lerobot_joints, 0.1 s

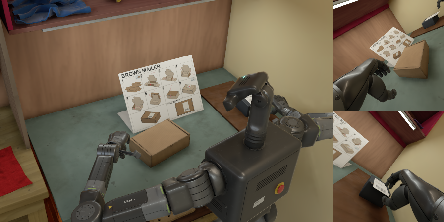R joints 94 112 -127 111 -65 -28 147, 372 -579 965, 68 -18 -71, 68 -18 71, 30, tips 15 24 124, 24 69 125, 6 70 125, -10 40 66, -21 39 59. L joints 57 65 -63 112 79 -29 -4, 491 177 992, 30 -30 -91, -63 65 -42, 52, tips 15 -13 124, 21 -80 125, 4 -80 125, -12 -81 122, -28 -83 109. Torso joints 325. Base. Camera -569 805 2097, 63 -50 -59, -61 -80 3
{"right_j1.pos": 94.3, "right_j2.pos": 112.5, "right_j3.pos": -126.6, "right_j4.pos": 110.8, "right_j5.pos": -65.1, "right_j6.pos": -28.0, "right_j7.pos": 146.6, "right_grip.pos": 32, "right_thumb_x.pos": 15.0, "right_thumb_y.pos": 24.2, "right_thumb_z.pos": 124.1, "right_index_x.pos": 23.6, "right_index_y.pos": 69.5, "right_index_z.pos": 125.4, "right_middle_x.pos": 6.2, "right_middle_y.pos": 69.8, "right_middle_z.pos": 125.0, "right_ring_x.pos": -9.6, "right_ring_y.pos": 40.5, "right_ring_z.pos": 66.0, "right_little_x.pos": -21.4, "right_little_y.pos": 39.2, "right_little_z.pos": 59.5, "left_j1.pos": 56.6, "left_j2.pos": 64.8, "left_j3.pos": -63.1, "left_j4.pos": 112.4, "left_j5.pos": 78.7, "left_j6.pos": -28.9, "left_j7.pos": -4.0, "left_grip.pos": 54, "left_thumb_x.pos": 14.5, "left_thumb_y.pos": -13.4, "left_thumb_z.pos": 124.0, "left_index_x.pos": 21.2, "left_index_y.pos": -79.9, "left_index_z.pos": 125.5, "left_middle_x.pos": 4.2, "left_middle_y.pos": -80.2, "left_middle_z.pos": 125.2, "left_ring_x.pos": -12.3, "left_ring_y.pos": -80.5, "left_ring_z.pos": 121.7, "left_little_x.pos": -27.8, "left_little_y.pos": -82.8, "left_little_z.pos": 109.1, "t1.pos": 325.1, "forward.pos": 0.0, "left.pos": 0.0, "turn_left.pos": 0.0}

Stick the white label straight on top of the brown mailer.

{"right_j1.pos": 95.1, "right_j2.pos": 109.4, "right_j3.pos": -128.7, "right_j4.pos": 108.4, "right_j5.pos": -65.2, "right_j6.pos": -29.8, "right_j7.pos": 147.9, "right_grip.pos": 26, "right_thumb_x.pos": 15.0, "right_thumb_y.pos": 28.2, "right_thumb_z.pos": 124.2, "right_index_x.pos": 23.6, "right_index_y.pos": 67.5, "right_index_z.pos": 125.4, "right_middle_x.pos": 6.2, "right_middle_y.pos": 67.8, "right_middle_z.pos": 125.0, "right_ring_x.pos": -9.7, "right_ring_y.pos": 40.5, "right_ring_z.pos": 66.7, "right_little_x.pos": -21.2, "right_little_y.pos": 39.2, "right_little_z.pos": 60.2, "left_j1.pos": 56.7, "left_j2.pos": 64.8, "left_j3.pos": -63.1, "left_j4.pos": 112.4, "left_j5.pos": 78.7, "left_j6.pos": -28.9, "left_j7.pos": -4.1, "left_grip.pos": 54, "left_thumb_x.pos": 14.0, "left_thumb_y.pos": -13.3, "left_thumb_z.pos": 123.9, "left_index_x.pos": 21.2, "left_index_y.pos": -80.4, "left_index_z.pos": 125.5, "left_middle_x.pos": 3.9, "left_middle_y.pos": -79.6, "left_middle_z.pos": 125.1, "left_ring_x.pos": -12.3, "left_ring_y.pos": -80.7, "left_ring_z.pos": 121.7, "left_little_x.pos": -27.8, "left_little_y.pos": -83.0, "left_little_z.pos": 109.0, "t1.pos": 325.1, "forward.pos": 0.1, "left.pos": -0.1, "turn_left.pos": 0.0}
